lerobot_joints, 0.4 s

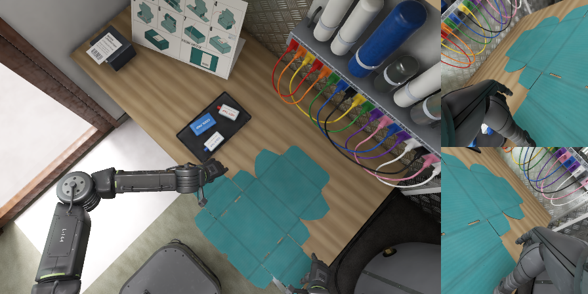R joints 54 49 -64 97 50 -62 33, 566 -211 48, -8 -2 -100, 97 24 -9, 59, tips 13 -11 103, 13 85 105, 5 37 62, -9 34 56, -18 32 51. L joints 58 50 -70 97 52 -59 35, 567 218 45, -8 2 -100, -97 24 9, 61, tips 13 11 103, 13 -89 104, 5 -37 63, -8 -34 55, -18 -33 50. Torso joints 706. Base. Camera 492 118 1059, 16 15 -98, 70 -72 0
{"right_j1.pos": 54.0, "right_j2.pos": 48.6, "right_j3.pos": -64.5, "right_j4.pos": 97.2, "right_j5.pos": 49.8, "right_j6.pos": -62.2, "right_j7.pos": 33.5, "right_grip.pos": 73, "right_thumb_x.pos": 12.7, "right_thumb_y.pos": -10.6, "right_thumb_z.pos": 103.2, "right_index_x.pos": 13.0, "right_index_y.pos": 85.3, "right_index_z.pos": 105.0, "right_middle_x.pos": 5.0, "right_middle_y.pos": 36.7, "right_middle_z.pos": 62.4, "right_ring_x.pos": -8.7, "right_ring_y.pos": 33.9, "right_ring_z.pos": 55.7, "right_little_x.pos": -18.0, "right_little_y.pos": 32.3, "right_little_z.pos": 50.5, "left_j1.pos": 57.8, "left_j2.pos": 50.4, "left_j3.pos": -70.4, "left_j4.pos": 96.6, "left_j5.pos": 51.7, "left_j6.pos": -58.8, "left_j7.pos": 35.1, "left_grip.pos": 75, "left_thumb_x.pos": 12.7, "left_thumb_y.pos": 10.6, "left_thumb_z.pos": 103.2, "left_index_x.pos": 12.9, "left_index_y.pos": -88.7, "left_index_z.pos": 103.6, "left_middle_x.pos": 5.0, "left_middle_y.pos": -36.7, "left_middle_z.pos": 62.6, "left_ring_x.pos": -8.4, "left_ring_y.pos": -34.0, "left_ring_z.pos": 55.2, "left_little_x.pos": -17.7, "left_little_y.pos": -32.7, "left_little_z.pos": 50.3, "t1.pos": 706.3, "forward.pos": 0.0, "left.pos": 0.0, "turn_left.pos": 0.0}

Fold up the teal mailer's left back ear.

{"right_j1.pos": 54.6, "right_j2.pos": 43.7, "right_j3.pos": -67.1, "right_j4.pos": 102.9, "right_j5.pos": 45.7, "right_j6.pos": -63.9, "right_j7.pos": 36.5, "right_grip.pos": 74, "right_thumb_x.pos": 12.5, "right_thumb_y.pos": -10.3, "right_thumb_z.pos": 103.3, "right_index_x.pos": 12.9, "right_index_y.pos": 88.8, "right_index_z.pos": 103.5, "right_middle_x.pos": 5.0, "right_middle_y.pos": 36.7, "right_middle_z.pos": 62.4, "right_ring_x.pos": -8.8, "right_ring_y.pos": 33.7, "right_ring_z.pos": 56.2, "right_little_x.pos": -17.8, "right_little_y.pos": 32.2, "right_little_z.pos": 51.1, "left_j1.pos": 55.8, "left_j2.pos": 51.7, "left_j3.pos": -69.1, "left_j4.pos": 93.6, "left_j5.pos": 59.7, "left_j6.pos": -43.0, "left_j7.pos": 19.1, "left_grip.pos": 39, "left_thumb_x.pos": 12.7, "left_thumb_y.pos": -3.4, "left_thumb_z.pos": 97.8, "left_index_x.pos": 12.8, "left_index_y.pos": -69.3, "left_index_z.pos": 92.0, "left_middle_x.pos": 4.7, "left_middle_y.pos": -37.2, "left_middle_z.pos": 62.5, "left_ring_x.pos": -8.5, "left_ring_y.pos": -34.1, "left_ring_z.pos": 55.1, "left_little_x.pos": -17.4, "left_little_y.pos": -32.8, "left_little_z.pos": 50.3, "t1.pos": 706.4, "forward.pos": -0.1, "left.pos": -0.1, "turn_left.pos": 0.0}
